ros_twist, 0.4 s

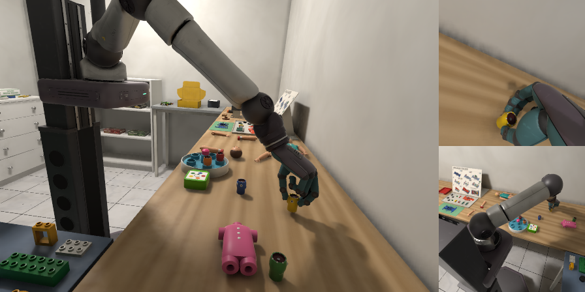R 705 -203 845, 0 0 -100, 95 -30 0, 22, tips 15 27 124, 24 63 125, 6 64 125, -10 40 61, -21 39 55. Base. Camera 598 -725 1116, -16 94 -29, 98 18 6

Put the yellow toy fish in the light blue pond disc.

twist: {linear: {x: -0.175, y: 0.097, z: 0.067}, angular: {x: 0.00, y: 0.00, z: -0.29}}
gripper: {position: 0.007}
thumb: {thumb_x: 0.000, thumb_y: 0.000, thumb_z: 0.000}
index: {index_x: -0.001, index_y: -0.003, index_z: 0.000}
middle: {middle_x: 0.000, middle_y: 0.000, middle_z: 0.000}
ring: {ring_x: 0.000, ring_y: 0.002, ring_z: -0.009}
little: {little_x: 0.000, little_y: 0.003, little_z: -0.007}
cmd_vel: {linear: {x: 0.000, y: 0.000}, angular: {z: 0.000}}
